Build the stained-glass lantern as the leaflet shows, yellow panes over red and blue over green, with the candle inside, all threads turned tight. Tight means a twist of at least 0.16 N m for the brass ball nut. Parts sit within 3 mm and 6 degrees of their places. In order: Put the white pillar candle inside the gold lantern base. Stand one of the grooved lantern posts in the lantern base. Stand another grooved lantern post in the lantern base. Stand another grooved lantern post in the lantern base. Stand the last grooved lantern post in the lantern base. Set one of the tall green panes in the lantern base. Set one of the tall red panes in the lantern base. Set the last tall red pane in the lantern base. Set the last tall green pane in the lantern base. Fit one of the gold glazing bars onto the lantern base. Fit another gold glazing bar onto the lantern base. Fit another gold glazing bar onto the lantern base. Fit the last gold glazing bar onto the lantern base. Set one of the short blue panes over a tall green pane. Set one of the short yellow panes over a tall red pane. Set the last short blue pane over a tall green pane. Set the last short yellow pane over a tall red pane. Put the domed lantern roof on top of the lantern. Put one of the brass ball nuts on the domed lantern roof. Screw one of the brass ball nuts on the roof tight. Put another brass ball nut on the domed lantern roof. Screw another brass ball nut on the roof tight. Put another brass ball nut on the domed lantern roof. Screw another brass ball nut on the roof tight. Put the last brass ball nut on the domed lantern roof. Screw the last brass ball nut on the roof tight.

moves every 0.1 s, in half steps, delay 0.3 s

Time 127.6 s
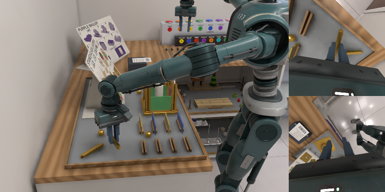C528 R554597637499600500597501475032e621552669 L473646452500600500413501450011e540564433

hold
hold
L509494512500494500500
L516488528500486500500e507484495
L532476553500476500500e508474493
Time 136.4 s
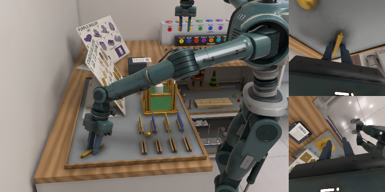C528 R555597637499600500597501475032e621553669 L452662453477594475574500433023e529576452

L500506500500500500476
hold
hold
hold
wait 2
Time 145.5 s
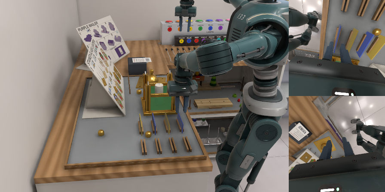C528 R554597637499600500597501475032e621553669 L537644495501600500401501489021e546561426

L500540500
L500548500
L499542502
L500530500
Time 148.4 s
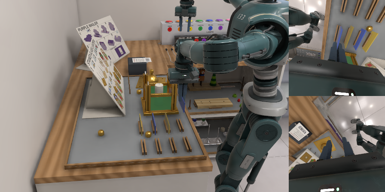C528 R554597637499600500597501475032e621553669 L537625496501600500400501490003e550556423

L457464606500584500500e430460603
L453484618500594500500
L452490620502596501500
L452494620502596501500
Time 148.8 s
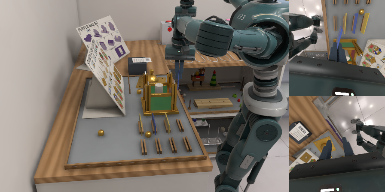C528 R554597637499600500597501475032e621553669 L531609509501600499404501528003e539546439

L454496617502594501500
L457500606502586501500e473508603
L464506588502572501500
L476528557502548501500
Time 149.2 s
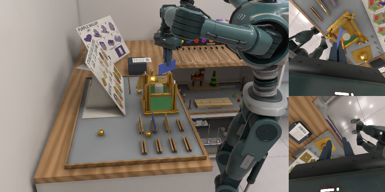C528 R554597637499600500597501475032e621552669 L521606534501600499445501583003e528546464

L487550530502526501500
L493554509
L496544502500502500500
L500526500
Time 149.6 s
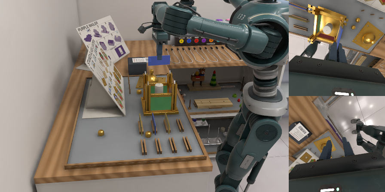C528 R554597637499600500597501475032e621553669 L515610551501600500487500599003e525550477

hold
hold
hold
L498500499
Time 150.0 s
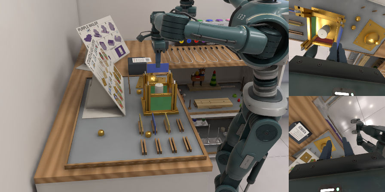C528 R554597637499600500597501475032e621553669 L515618551501600500489500599003e524553478

L498502499
L498506499
L500508500
L500510500
L500510500
L500508500
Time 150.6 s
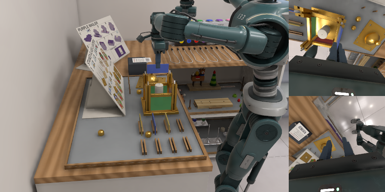C528 R554597637499600500597501475032e621553669 L514618551501600500489500599003e524554478

hold
hold
hold
L500512500
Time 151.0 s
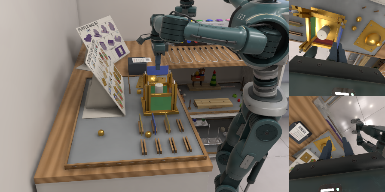C528 R554597637499600500597501475032e621553669 L514620551501600500489500599003e524554478

L500526500
L500538500
L500542500
L500536500502500501500
L500522500
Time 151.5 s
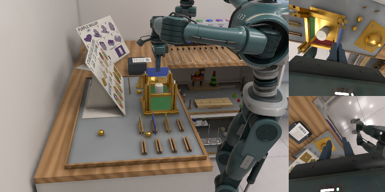C528 R554597637499600500597501475032e621553669 L514623551501600500489500599003e524556478

L500510500
hold
hold
hold
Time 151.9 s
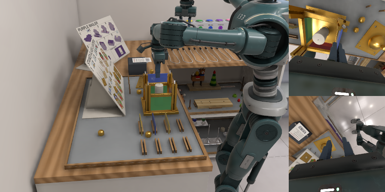C528 R554597637499600500597501475032e621553669 L514630551500600500489500599003e523559478

L500500500500500500515
hold
hold
hold
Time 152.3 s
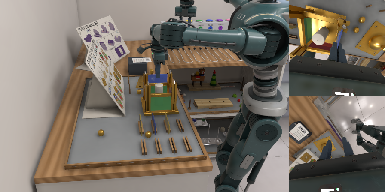C528 R554597637499600500597501475032e621553669 L514630551501600501489500599004e523560478

L500498500
L500484500
L500466500
L499444494500496500500
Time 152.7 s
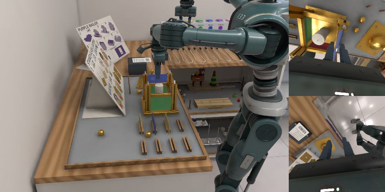C528 R554597637499600500597501475032e621553669 L514630551501600501489500599018e523560478

L497434485500490500500e507460485
L488446460500472500500
L478470434498452499500
L469490407498430499500
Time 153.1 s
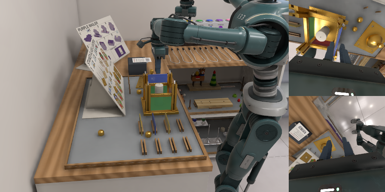C528 R554597637499600500597501475032e621553669 L514620550500600501486499599018e524554476

L465500392500418500500
L464504383500412500500
L464506380500412500500e535500410
L462506379498412499500e539502414
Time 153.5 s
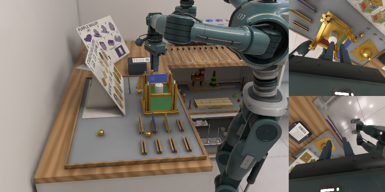C528 R554597637499600500597501475032e621553669 L508616532500600500443500582018e527552460

L463508385498412499500e540506422
L466520394500420500500e537512437
L470538405500430500500
L479558433500450500500
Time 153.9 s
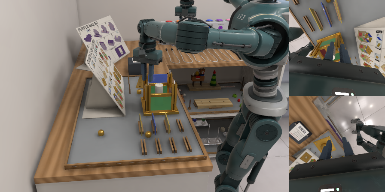C528 R554596637499600500597501475032e621553669 L502617510501600500407501538018e533552445

L488574460497470500500
L494584482497486500500
L497582495
L500566500502500501500
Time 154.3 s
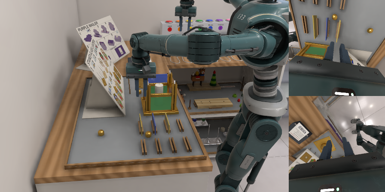C528 R554596637499600500597501475032e621553669 L496629492501600500400501492018e540558434

L500546500
L500522500
hold
L502500501
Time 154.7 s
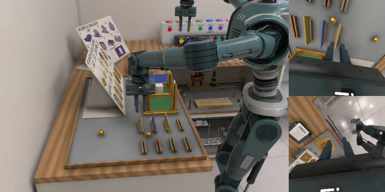C528 R554597637499600500597501475032e621553669 L496642491501600500401501489018e539562435

hold
L500502500
L500510500
L500522500
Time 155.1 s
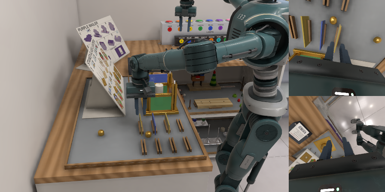C528 R554597637499600500597501475032e621553669 L496644491501600500401501490018e538564435

L500538500
L499546502e491514511
L500542500e490510513
L500530500
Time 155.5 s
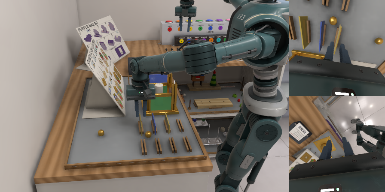C528 R554597637499600500597501475032e621553669 L496649491501600500401501490018e538566436

L500516500
hold
hold
hold
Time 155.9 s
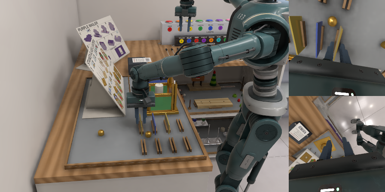C528 R554597637499600500597501475032e621552669 L496655491501600500401501489018e536567437

L500500500500500500482
hold
hold
hold
L500490500
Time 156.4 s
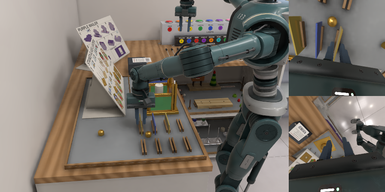C528 R554597637499600500597501475032e621552669 L496655491501600500401501490012e537567437

L500474500
L500450500
L500424500
L500418500
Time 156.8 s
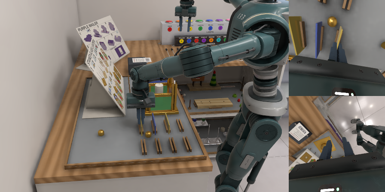C528 R554597637499600500597501475032e621552669 L496654491501600500401501490003e537567437

L502436501
L500464500
L500486500
hold
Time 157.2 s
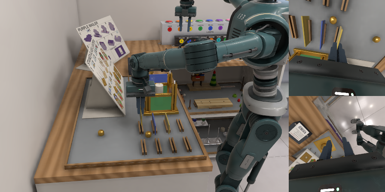C528 R554597637499600500597501475032e621552669 L496639491500600501401500490003e539561434

hold
L499482502
L499460507
L503432528e496468512
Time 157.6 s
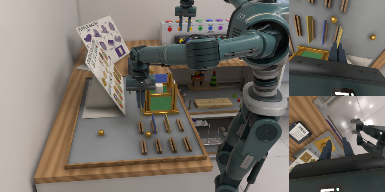C528 R554597637499600500597501475032e621552669 L496636491501600500401501490003e539561434

L507414553
L510418584
L515436608
L516448622
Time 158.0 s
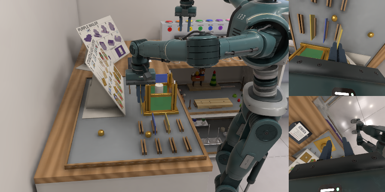C528 R554597637499600500597501475032e621553669 L496626495500600501401501490003e538555436

L516452622e463466596
L516460609
L513474591
L509508560
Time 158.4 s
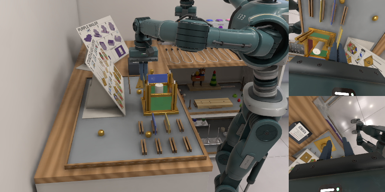C528 R554596637499600500597501475032e621553669 L499612518501600500401501490003e530548454

L504536534
L501548511
L500542503
L500526500
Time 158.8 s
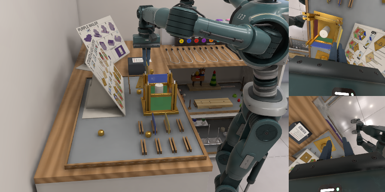C528 R554597637499600500597501475032e621552669 L502610535501600500401501490003e527548465

L500510500
hold
hold
hold
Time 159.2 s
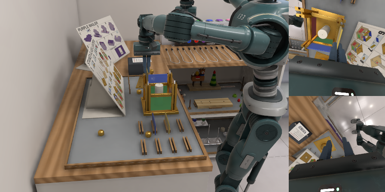C528 R554597637499600500597501475032e621552669 L502617536501600500401501490003e526550466

L501502498
L501504498
L500506500
L500508500
L500510500
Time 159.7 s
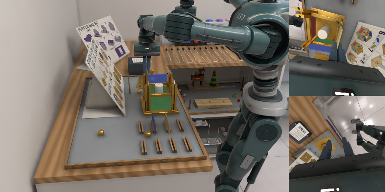C528 R554597637499600500597501475032e621552669 L502618535501600500401501490003e526551466

L500510500
hold
hold
hold
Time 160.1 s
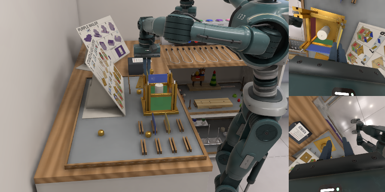C528 R554597637499600500597501475032e621552669 L502620535501600500401501490003e526551466

L500512500
L500526500
L500538500
L500542500
L500536500
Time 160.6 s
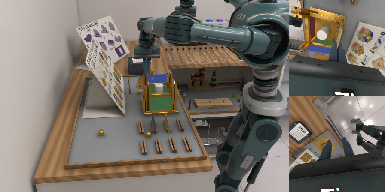C528 R554597637499600500597501475032e621552669 L502622535501600500401501490003e526553466

L500524500
L500510500
hold
hold
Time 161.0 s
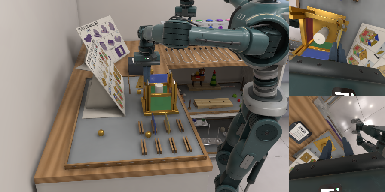C528 R554597637499600500597501475032e621552669 L502629535501600500401501490003e525556467

L500500500500500500515
hold
hold
hold
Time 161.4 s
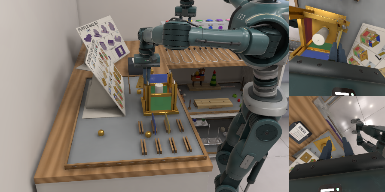C528 R554597637499600500597501475032e621552669 L502630535501600500401501490003e525557467

L500498500
L500482500
L501462498
L502440491e509464489
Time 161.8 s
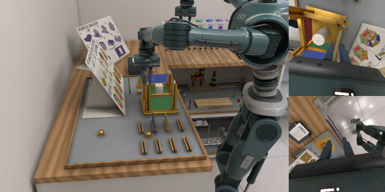C528 R554597637499600500597501475032e621552669 L502630535501600500401501490018e525557467

L503430480
L509446453
L514476424
L518510400
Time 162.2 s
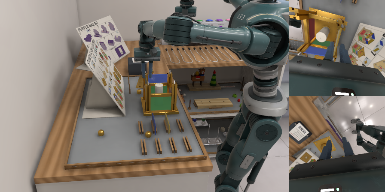C528 R554597637499600500597501475032e621553669 L502621534500600500401500490018e526553465

L519538388
L519562388
L517578397
L516588411e539534437
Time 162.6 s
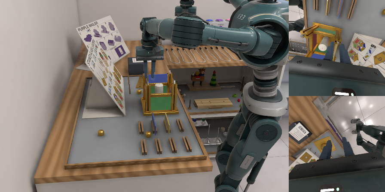C528 R554597637499600500597501475032e621553669 L505618517500600500401500490018e531550451

L514588427
L507572455
L503552480
L501526496
